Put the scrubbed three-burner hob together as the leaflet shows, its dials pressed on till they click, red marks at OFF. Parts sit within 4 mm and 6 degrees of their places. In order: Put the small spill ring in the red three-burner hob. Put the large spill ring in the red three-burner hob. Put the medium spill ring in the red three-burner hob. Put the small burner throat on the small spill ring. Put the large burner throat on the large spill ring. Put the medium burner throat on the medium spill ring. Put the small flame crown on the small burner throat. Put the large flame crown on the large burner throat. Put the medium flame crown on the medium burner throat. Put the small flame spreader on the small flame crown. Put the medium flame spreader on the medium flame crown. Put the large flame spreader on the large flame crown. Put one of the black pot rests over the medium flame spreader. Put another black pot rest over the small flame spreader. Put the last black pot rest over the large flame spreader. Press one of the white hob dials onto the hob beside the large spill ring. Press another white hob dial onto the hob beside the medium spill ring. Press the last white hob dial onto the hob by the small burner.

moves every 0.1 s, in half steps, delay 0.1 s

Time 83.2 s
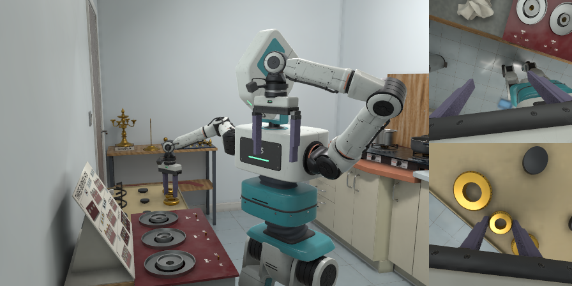C510 R441656729500600500422500563057e510562717 L543559517500600500437501578128e610514493

R500468500
R500462500e514498501
R500462500e510494500
R500476500e506492499
hold
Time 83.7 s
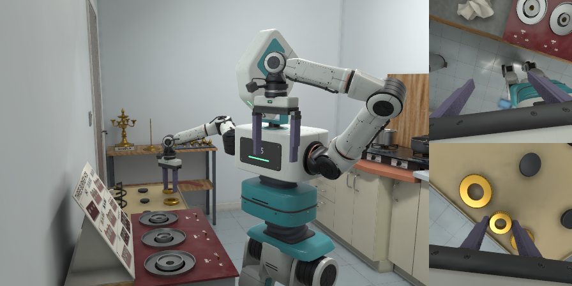C510 R441649729500600500422500563057e512561717 L543559517500600500437501578128e610515493

hold
hold
R502496474
R504490445
R506484419
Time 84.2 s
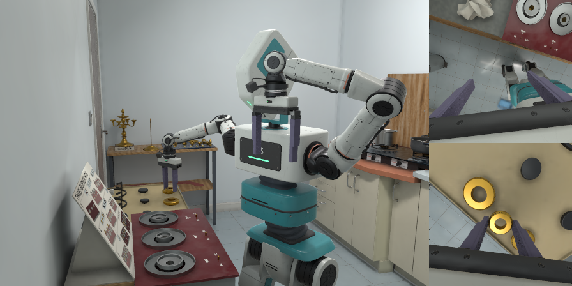C510 R441647725500600500422500563057e513560717 L543559518500600499437501578128e610515493

R507482402e510492500
R509482396e503494500
R509482393e496494499
R509484393e484496498
R507482395e477500497
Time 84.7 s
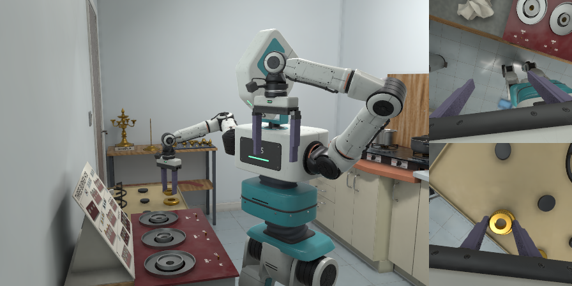C510 R444642695500600501422499563057e513556717 L543559517500600499437501578128e610514493

R507482395e470502497
R509482393e461504495
R510484394e456506494
R509484396e443514489
R507482395
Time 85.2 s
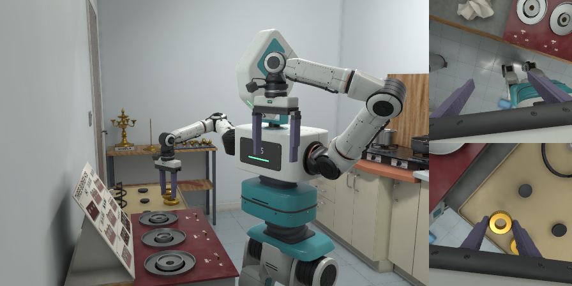C510 R446637666500600501422500563057e501558715 L543559517500600500437501578128e610514493

R507482395
R509484393
R509482393
R509484393
R507486395
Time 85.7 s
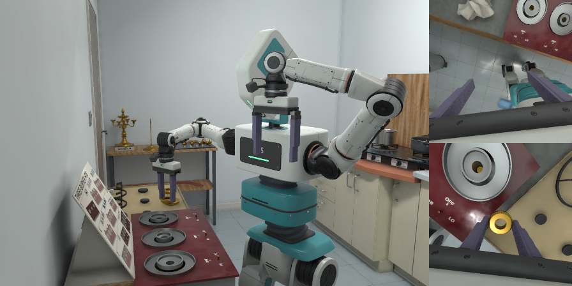C510 R448633640500600501422500563057e483563708 L543559517500600499437501578128e610514493

R507490395
R509494393
R509498393
R509500393e428524400
R509500393
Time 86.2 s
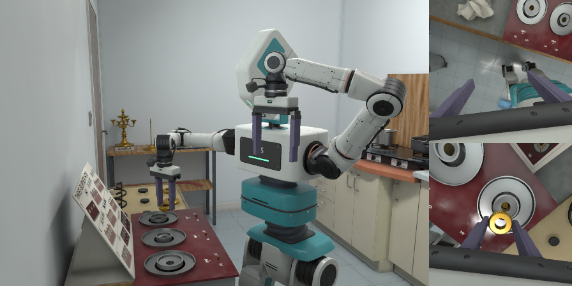C510 R450631610500600501422500563057e458572687 L543559517500600499437501578128e610514493

R509500393
R509500393
R509500393
R509500393
R509500396
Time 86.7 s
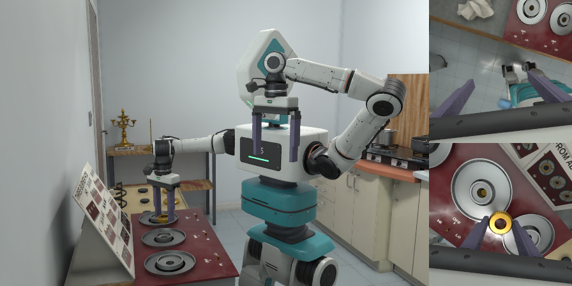C510 R453631581501600501422500563057e445577657 L543559517500600499437501578128e610514493

R507500412
R504500435
R501500466
hold
hold
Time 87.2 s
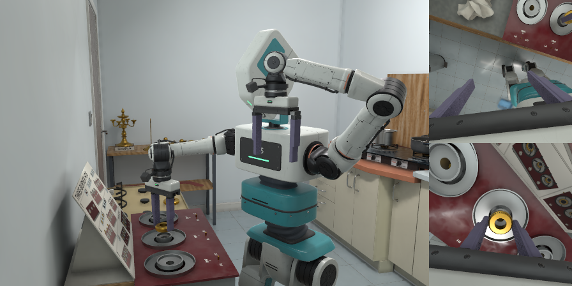C510 R454631563500600501422500563057e443578636 L543559517500600499437501578128e610514493

hold
R500516500
R500530500
R499530502
R499520502
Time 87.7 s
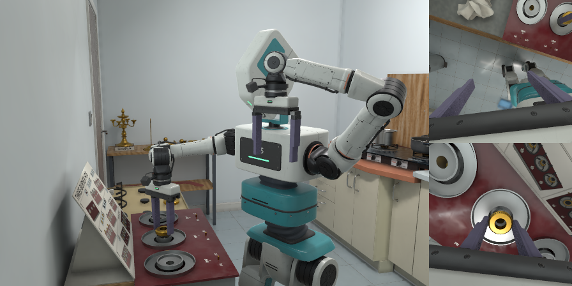C510 R454636563500600500422500563057e443580637 L543559517500600500437501578128e610514493

R502510501
hold
R500500500
hold
R500502500500500500519
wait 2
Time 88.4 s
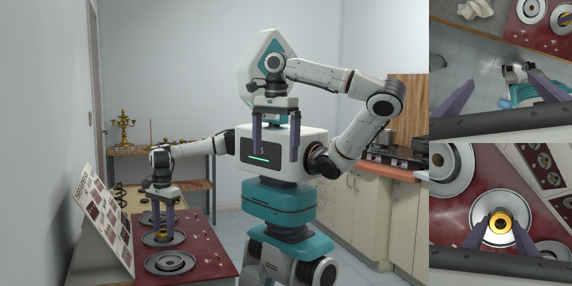C510 R454637564500600500422500563057e444581637 L543559517500600500437501578128e610514493

hold
R500496500
R500476500
R500454503500500500526
R499452522
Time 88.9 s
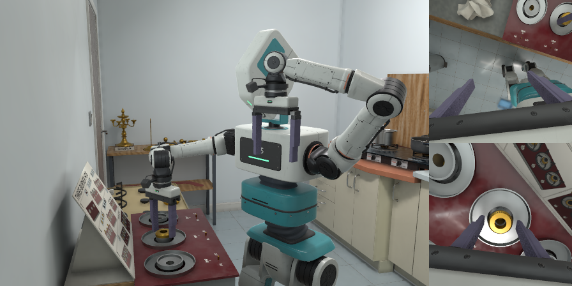C510 R454636564500600500422500563076e444580637 L543559517500600500437501578128e610514493

R496462548
R494478576
R493492598
R493504608
R493510608
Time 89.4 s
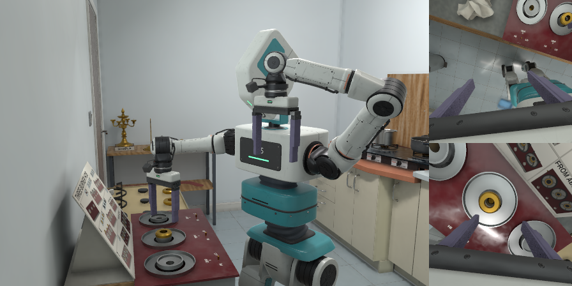C510 R453627582500600500422500563102e445576659 L543559517500600500437500578128e610514493

R493510608
R493510608
R495512609
R493512608
R492510610
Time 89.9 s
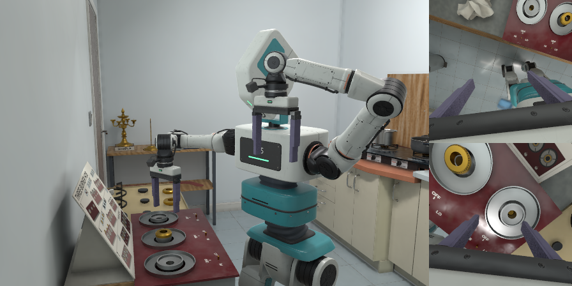C510 R451630612500600500422500563102e460572689 L543559517500600500437500578128e610514493

R493510608
R493510608
R493512608e596466566
R493514608e596470553
R491516607e594472544
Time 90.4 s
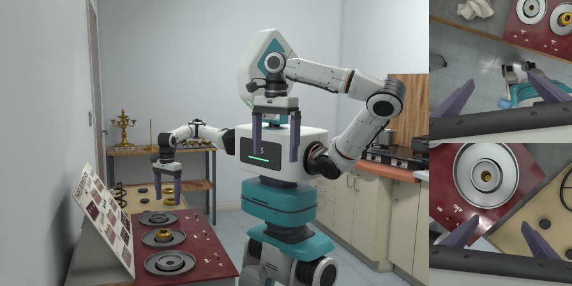C510 R449633639500600500422500563102e481563707 L543559517500600500437500578128e610514493

R493520608e585472530
R491522607e577480524
R493522605
R493522605
R494524606
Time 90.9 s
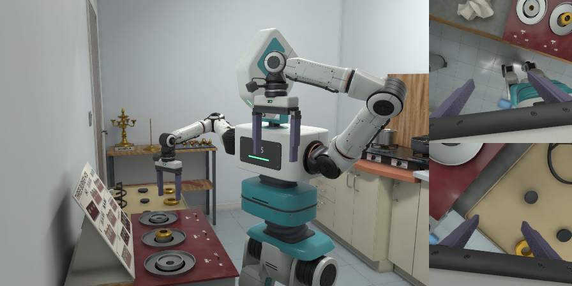C510 R447638668500600500422501563102e504557716 L543558518500600500437500578128e610514492

R493524605e544496506
R491522607e535502504
R491522604e523504503
R494518586
R496514565
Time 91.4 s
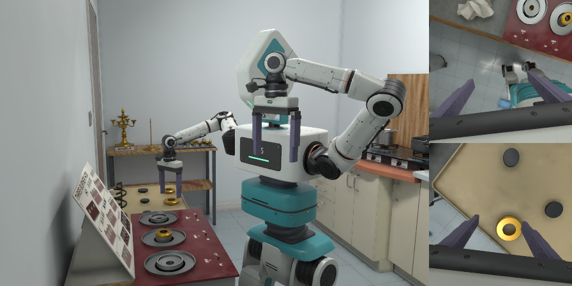C510 R445646700501600500422501563102e515556717 L543559518500600500437501578128e610514493

R498508536
hold
hold
hold
R498522499
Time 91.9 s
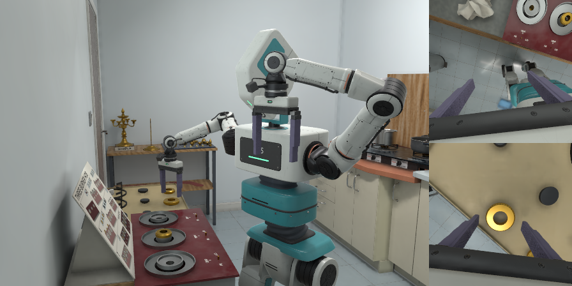C510 R444647706500600500422500563102e515556717 L543559517500600500437501578128e610514493

R500544497
R500544497
R500534500e496514502
R500518500e499510502
hold
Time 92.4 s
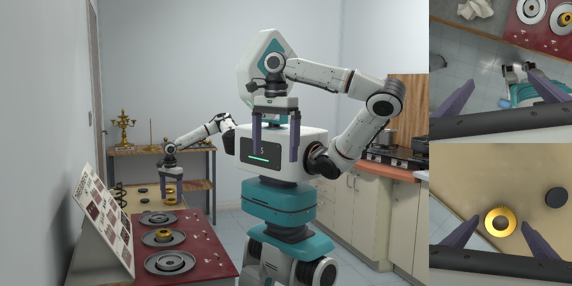C510 R444656706500600500422500563102e512558717 L543559517500600500437501578128e610514493

hold
R500500500500500500474
hold
hold
hold
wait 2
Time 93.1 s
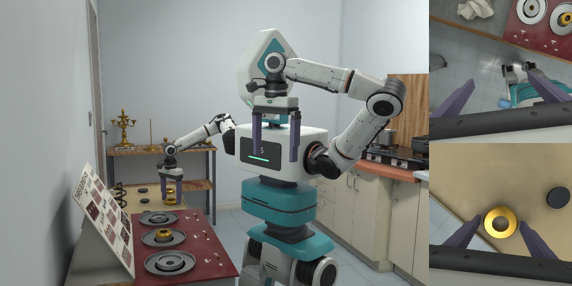C510 R444656706500600500422500563080e512558717 L543559517500600500437501578128e610514492

R500498500
R500484500
R500466500500500500495
R500458500
R500460500
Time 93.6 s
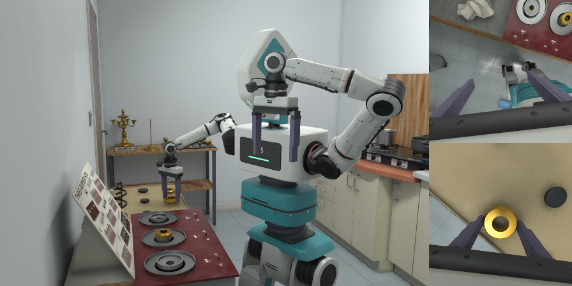C510 R444652706500600500422500563080e514557717 L543559517500600500437501578128e610514493

R500476500
hold
hold
hold
hold
R502492474
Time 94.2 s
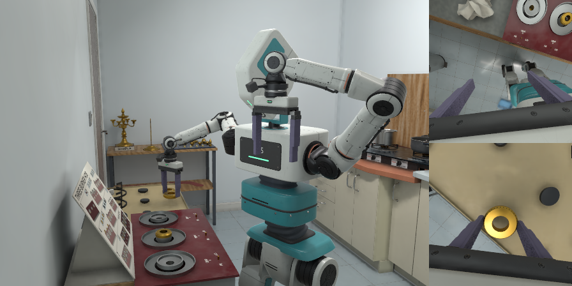C510 R444648706500600500422500563080e514556717 L543559517500600500437501578128e610514493

R507486445e500502500
R510480422
R510476404
R512476396
R513476394
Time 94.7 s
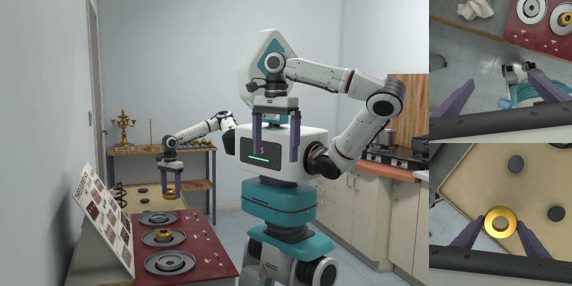C510 R446643687500600501422499563080e513555717 L543559517500600500437501578128e610514493

R512476396e460514497
R512476396
R509476396
R512476396
R512476396
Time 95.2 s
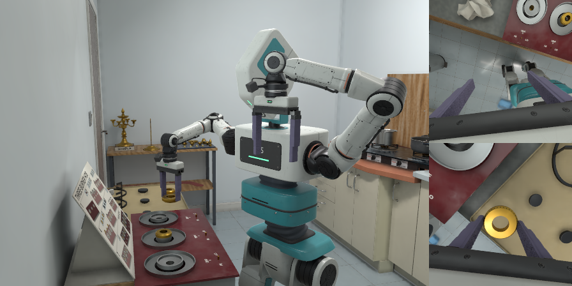C510 R450636655500600501422500563080e496558714 L543559517500600499437501578128e610514493

R512478396
R510480394
R511482393
R513486394
R511490393
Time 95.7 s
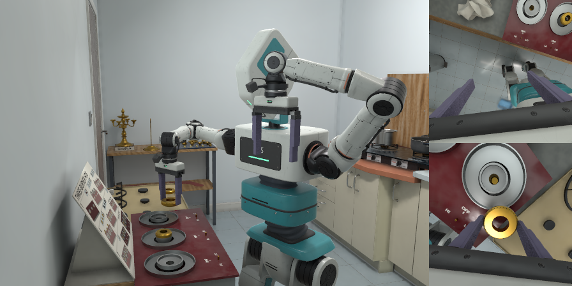C510 R453631629500600501422500563080e475565703 L543559517500600499437501578128e610514493

R511490393
R511490393e421530399
R511492393
R510492394
R511494393
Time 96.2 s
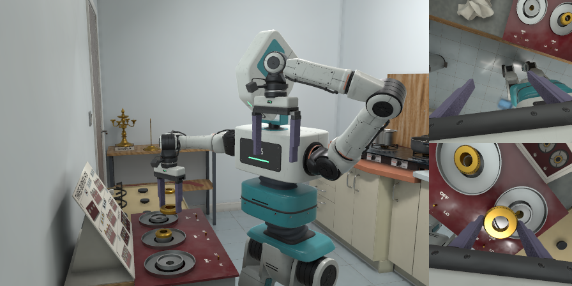C510 R456629597500600501422500563080e449575670 L543559517500600499437501578128e610515493

R511494393
R511494393
R513496394e486488393
R513498394e494480400
R511498393e502486398
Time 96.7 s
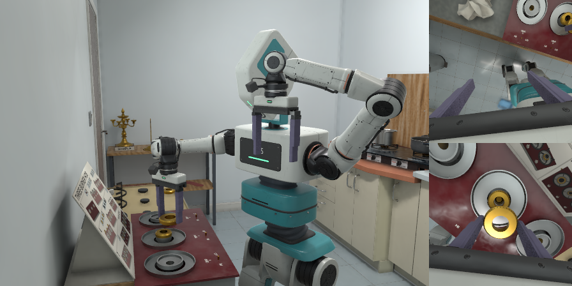C510 R460628568500600501423500563080e443575639 L543558517500600499437501578128e610514493

R511502393e511496397
R511504393e517496402
R510504392
R510506392
R511508393
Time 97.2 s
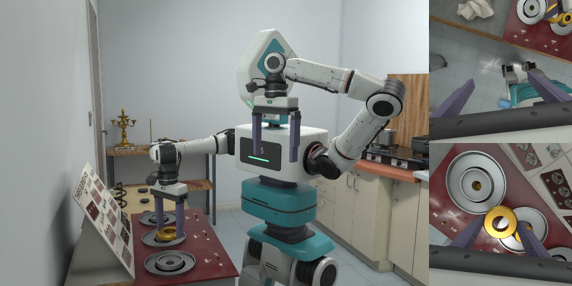C510 R463629541501600501423500563080e447574616 L543559517500600499437501578128e610514493

R511510397
R507510412
R504508435
R501504466
R499502489
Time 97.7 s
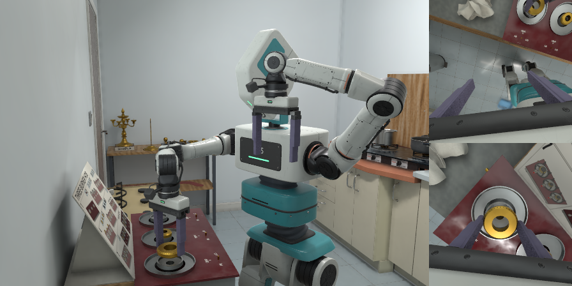C510 R466631518500600501422500563080e459572593 L543559517500600499437501578128e610514493

hold
hold
R498514499
R498528499
R499528502
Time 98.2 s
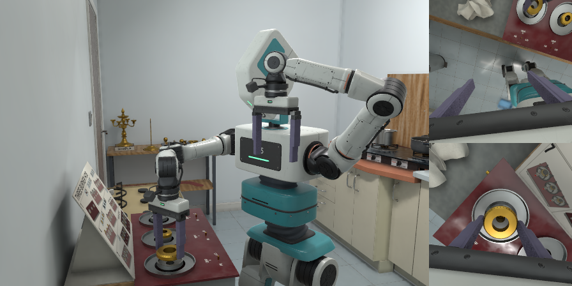C510 R465635518500600500422500563080e460574592 L543559517500600500437501578128e610514493

R500520500
R500510500
hold
hold
R500502500499500502520
hold
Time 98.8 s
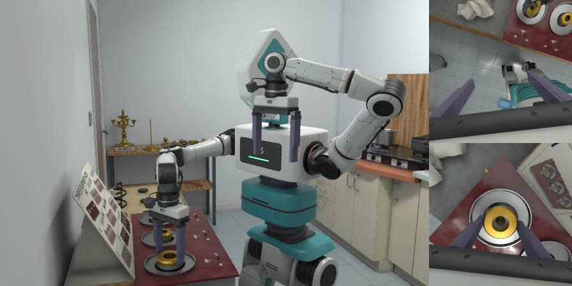C510 R465637518500600500422500563080e460575592 L543559517500600500437501578128e610514493

hold
hold
hold
hold
R500486500
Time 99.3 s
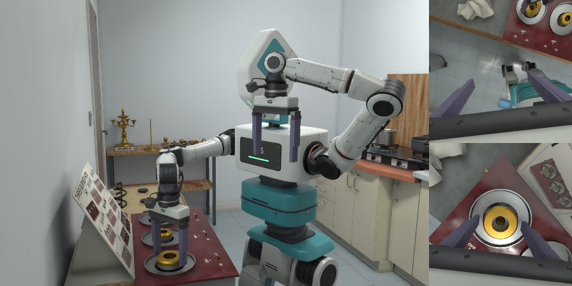C510 R465638518500600500422500563100e459575593 L543559517500600500437501578128e610514493

R500464500
R499452512500500500490
R496454532
R492466560
R488482584
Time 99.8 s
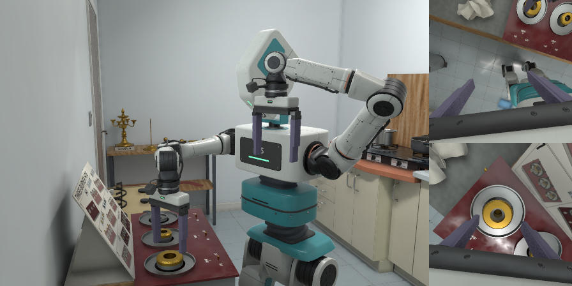C510 R464628523499600499422500563100e457571595 L543559517500600500437500578128e610514493

R487494603
R487502609
R487506606
R487508606
R487508609
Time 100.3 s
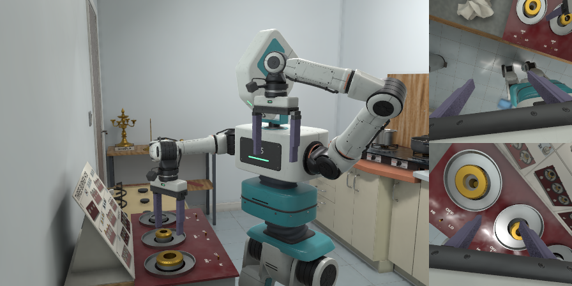C510 R461627550499600499422500563090e445573620 L543559517500600500437500578128e610514493

R487506609
R487506606
R487508606
R487508609
R487508609
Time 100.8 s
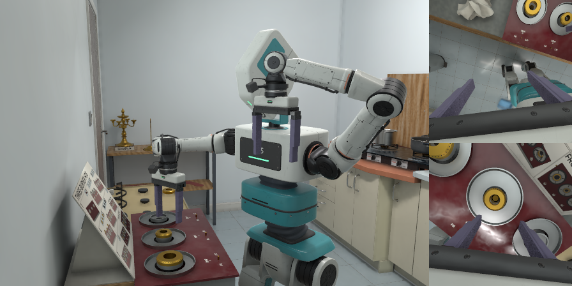C510 R457629579499600499422500563090e443575650 L543559517500600500437500578128e610514492

R487508606
R487508606
R487506606
R487508606
R487508606
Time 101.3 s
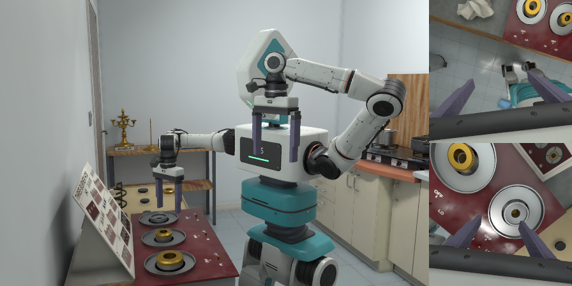C510 R453631609499600499422500563090e454573681 L543559517500600500437500578128e610514492

R487508606
R485510605
R485510605
R487510606e592476558
R487512606
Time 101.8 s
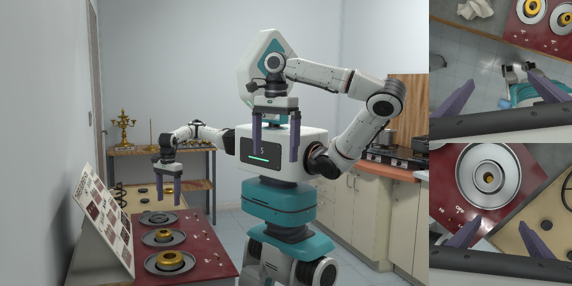C510 R449634641500600499422500563090e483564708 L543559517500600500437500578128e610514492

R485512605
R487512606
R487512606
R488512604e565490514
R487512603e553496510
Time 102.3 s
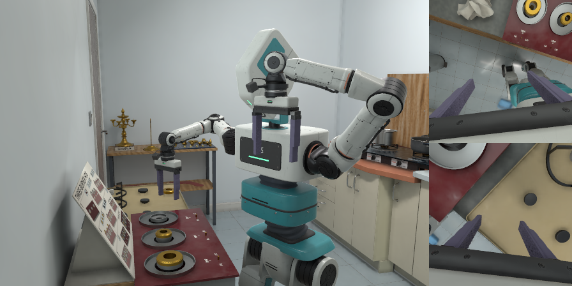C510 R446637667500600499422500563090e501559715 L543559517500600500437500578128e610514492

R485512605e541498506
R487514606
R487514606
R487512606
R485512605e509506502
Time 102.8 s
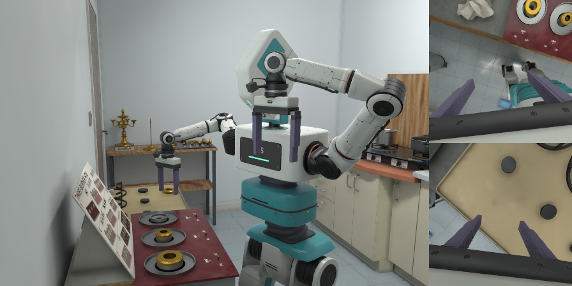C510 R442640696500600499422500563090e513558717 L543559517500600500437500578128e610514493

R487512603e499512502
R487512603e494510501
R485514605e487512500
R485514605e480516500
R485512605
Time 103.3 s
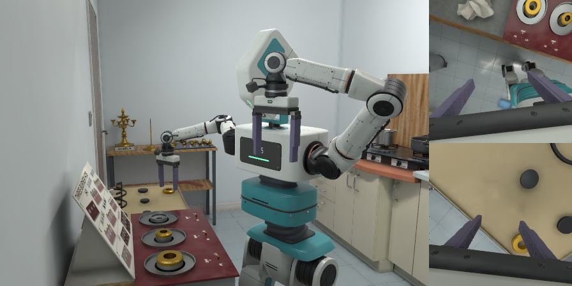C510 R438644728500600499422501563090e511561717 L543559517500600500437500578128e610514492

R485512605
R487512593
R489510574
R492506550
R496502522
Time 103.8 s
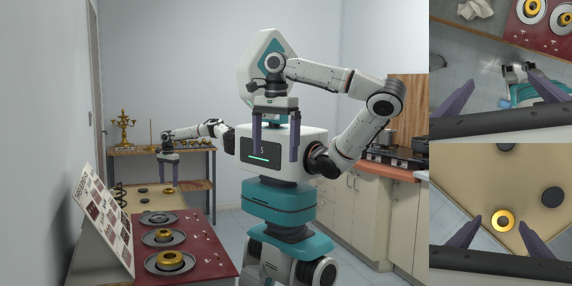C510 R436647750500600499422501563090e501565716 L543559518500600500437500578128e610514492

hold
R498498499503500500500
hold
hold
hold
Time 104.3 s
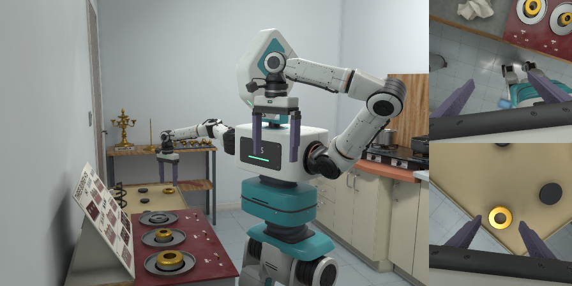C510 R436647751500600500422500563090e500565716 L543559517500600500437501578128e610514492

R500524500
R500544500
R500546500e493522500
R500536500
R500518500
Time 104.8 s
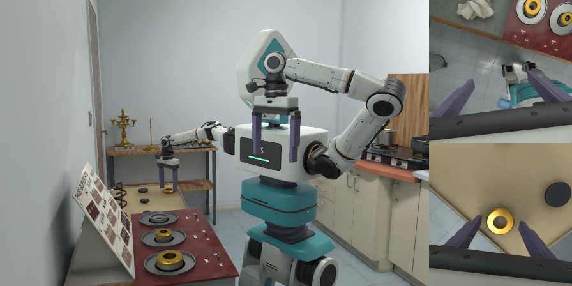C510 R436656751500600500422500563090e499569715 L543559517500600500437501578128e610515493

R500504500
hold
R500500500500500500473
hold
hold
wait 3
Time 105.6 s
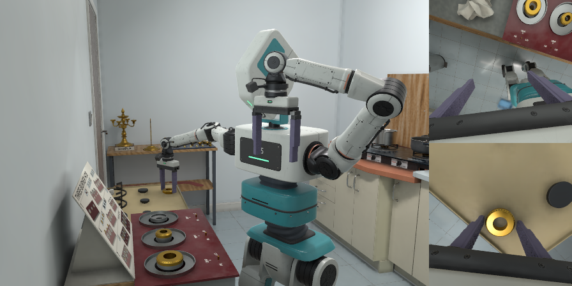C510 R435656751500600500422500563069e499569715 L543559517500600500437501578128e610514493

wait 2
R500492500
R500476500
R501462498
R500458500
R500468500
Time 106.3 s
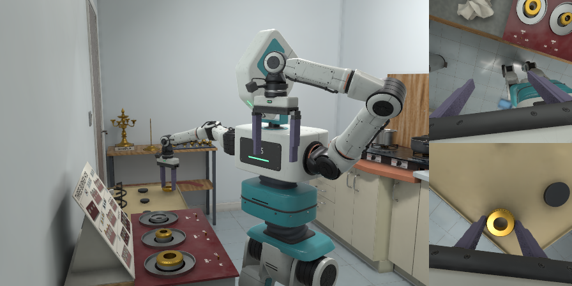C510 R435652750500600500422500563069e500567715 L543559518500600500437501578128e610514493

R500486500
hold
hold
R501496473
R503490444
